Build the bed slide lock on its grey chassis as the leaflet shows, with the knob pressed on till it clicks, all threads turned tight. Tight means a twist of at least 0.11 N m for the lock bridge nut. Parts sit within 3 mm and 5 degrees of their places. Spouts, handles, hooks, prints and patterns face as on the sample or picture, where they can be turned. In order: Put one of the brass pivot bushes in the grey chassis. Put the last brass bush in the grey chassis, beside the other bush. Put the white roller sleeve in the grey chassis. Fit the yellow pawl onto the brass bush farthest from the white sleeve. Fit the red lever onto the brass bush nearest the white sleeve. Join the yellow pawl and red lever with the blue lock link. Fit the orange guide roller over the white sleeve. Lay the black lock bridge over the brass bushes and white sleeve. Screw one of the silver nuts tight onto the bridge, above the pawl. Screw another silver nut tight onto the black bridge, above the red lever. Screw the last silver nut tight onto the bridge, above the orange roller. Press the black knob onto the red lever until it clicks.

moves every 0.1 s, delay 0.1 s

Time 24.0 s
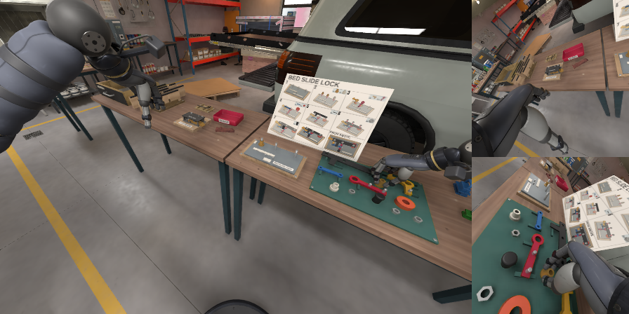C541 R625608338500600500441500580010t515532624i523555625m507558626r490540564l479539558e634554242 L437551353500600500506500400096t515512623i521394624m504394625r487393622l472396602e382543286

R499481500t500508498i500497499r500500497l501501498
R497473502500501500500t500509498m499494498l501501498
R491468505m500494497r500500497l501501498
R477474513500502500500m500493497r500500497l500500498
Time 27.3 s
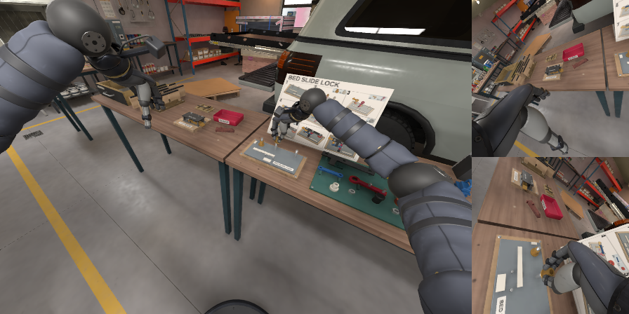C541 R540594386500600501463499593008t514533624i524554625m506559626r489543556l478542551e597568302 L437551353500600500506500400096t515512623i521394624m504394625r487393622l472396602e383543286

R498504498
R499504499t499511496
R500504500
R500504500i499498499
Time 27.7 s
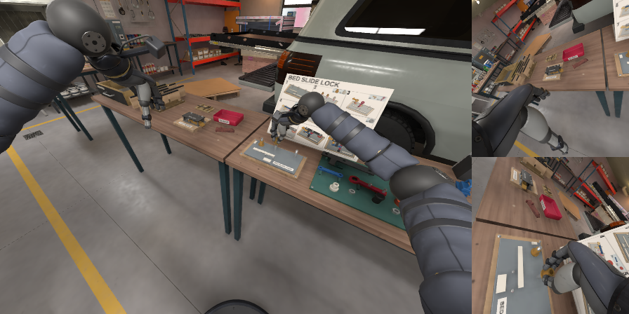C541 R540596385501600504464497593008t514533624i524554625m506559626r489543556l478542551e597569301 L437551353500600500506500400096t515512623i521394624m504394625r487393622l472396602e383543286

R500503500
hold
hold
hold
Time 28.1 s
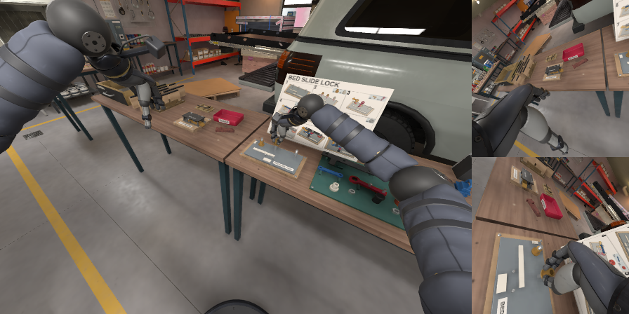C541 R540597386501600504464497593008t514533624i523553625m506558626r489543556l478542551e597570301 L437551353500600500506500400096t515512623i521394624m504394625r487393622l472396602e383543286

R500504500t499508498i500501500m500492496
R500509499
R500512499
R500512500
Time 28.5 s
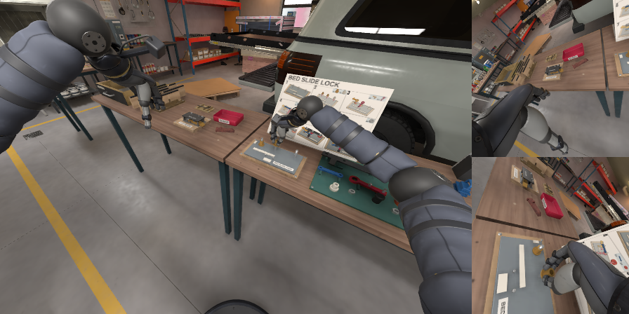C541 R539599385501600504464497593009t514532624i523554625m506558626r489543556l478542551e597571301 L437551353500600500506500400096t515512623i521394624m504394625r487393622l472396602e383543286

R500512500
R500511500
R500508499
R500505499
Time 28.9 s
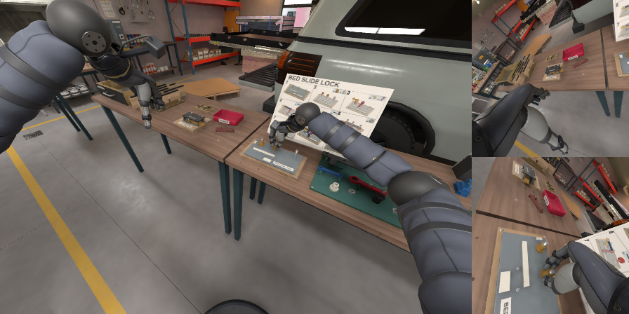C541 R539604386501600504464497593009t514532624i523555625m507558625r489543556l478542551e597573300 L437551353500600500506500400096t515512623i521394624m504394625r487393622l472396602e383543286

hold
Rt500510497i500499500m499491496
hold
R500500500
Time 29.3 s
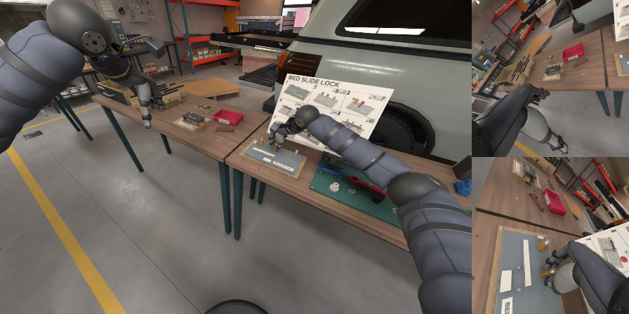C541 R539605385501600504464497593009t514533624i524555625m506559626r489543556l478542551e597574300 L437551353500600500506500400096t515512623i521394624m504394625r487393622l472396602e383543286

Rt500507498m500493497
R500499500t500502499m500498499
R500497500t500499500i500501500m500501500
R500491500t500498500i500503500m500502500
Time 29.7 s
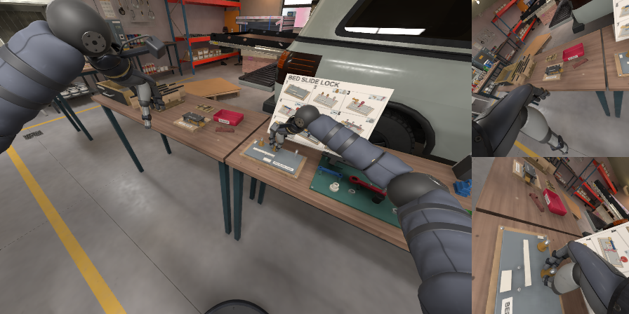C541 R539605385501600504464497593010t514532624i524554625m506559626r489543556l478542551e597574300 L437551353500600500506500400096t515512623i521394624m504394625r487393622l472396602e383543286

R500483500t500497500i500504500m500503500
R501478499t500496500i500505500m500504500
R503475496500499500500t500489500i500515500m500512499r500498504l500499502
R510475488t501487500i500518500m500514499r500499504l501498505
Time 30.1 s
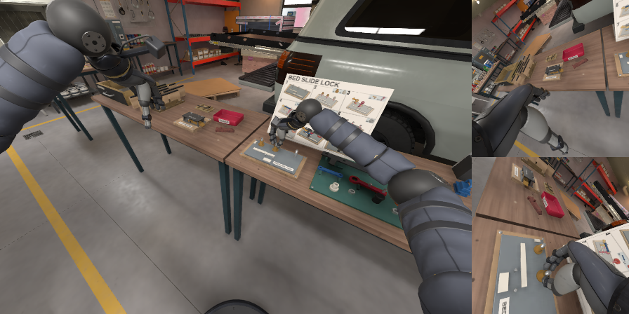C541 R540598385501600504464497593018t514528624i524559625m506563626r489543556l478542551e597570301 L437551353500600500506500400096t515512623i521394624m504394625r487393622l472396602e383543286

R518479478500499500500t501490500r500498507l500499504e522490486
R527488469500499500500m500506500e532492476
R532498462499498500500r500500504l501498503e536498468
R534503459498498501500r500500502l501499503
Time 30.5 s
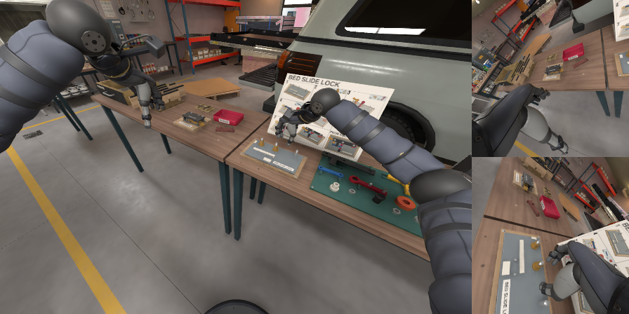C541 R547590377501600504462497593043t515517624i524576625m506576625r490541562l478540555e606567295 L437551353500600500506500400096t515512623i521394624m504394625r487393622l472396602e383543286

R533504460498498501500r500500502l501499503
R533503460498498501500r500500502
R533503460498497500500l500500502
R534503460498497500500r500500501
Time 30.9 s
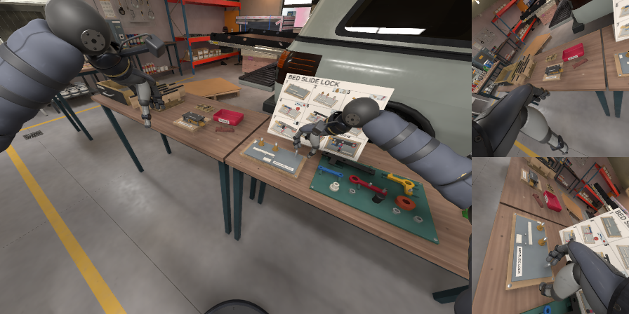C541 R561591359500600502460498592044t515517624i524576625m506576625r490541565l479539559e621566278 L437551353500600500506500400096t515512623i521394624m504394625r487393622l472396602e383543286

R533504460
R533505460499498501500
R531506463
R523511472499499500500
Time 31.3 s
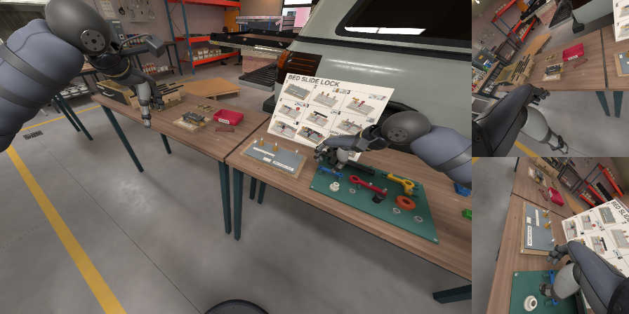C541 R575593342500600501457499590044t515517624i524576625m506576625r490541566l478539560e631560255 L437551353500600500506500400096t515512623i521394624m504394625r487393622l472396602e383543286

R514517482
R507518492
R502515498
R500508500
